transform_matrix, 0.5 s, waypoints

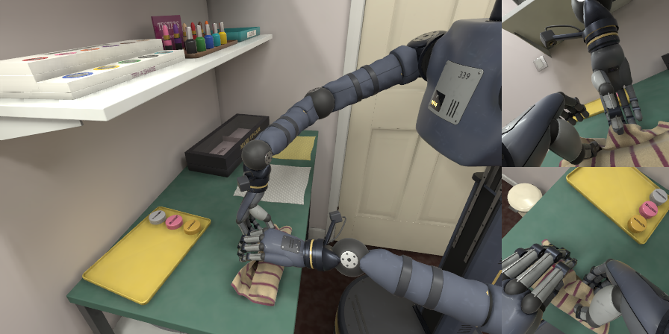R 544 116 514, -53 28 -80, 82 -9 -57, 29, tips 15 25 124, 21 69 125, 4 69 125, -13 68 122, -27 70 110. L 568 167 521, 62 -31 -73, -75 4 -66, 45, tips 15 -17 124, 21 -77 125, 4 -77 125, -13 -76 121, -27 -78 109. Base. Camera 524 623 1021, 8 -86 -50, -100 -6 -6
right matrix: 0.235 0.815 -0.529 0.544 0.955 -0.092 0.281 0.116 0.181 -0.571 -0.801 0.514; gripper: 0.029; thumb: 0.015 0.025 0.124; index: 0.021 0.069 0.125; middle: 0.004 0.069 0.125; ring: -0.013 0.068 0.122; little: -0.027 0.070 0.110
left matrix: -0.229 -0.753 0.617 0.568 -0.952 0.039 -0.305 0.167 0.205 -0.657 -0.725 0.521; gripper: 0.045; thumb: 0.015 -0.017 0.124; index: 0.021 -0.077 0.125; middle: 0.004 -0.077 0.125; ring: -0.013 -0.076 0.121; little: -0.027 -0.078 0.109
base: 0.000 0.000 0.000

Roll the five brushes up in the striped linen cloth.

right matrix: 0.230 0.825 -0.517 0.542 0.949 -0.072 0.308 0.116 0.217 -0.561 -0.799 0.519; gripper: 0.032; thumb: 0.015 0.023 0.124; index: 0.021 0.070 0.125; middle: 0.004 0.071 0.125; ring: -0.013 0.071 0.122; little: -0.027 0.072 0.110
left matrix: -0.227 -0.817 0.531 0.562 -0.932 0.025 -0.361 0.175 0.281 -0.577 -0.767 0.533; middle: 0.004 -0.076 0.126; little: -0.027 -0.079 0.109
base: 0.000 0.000 0.001
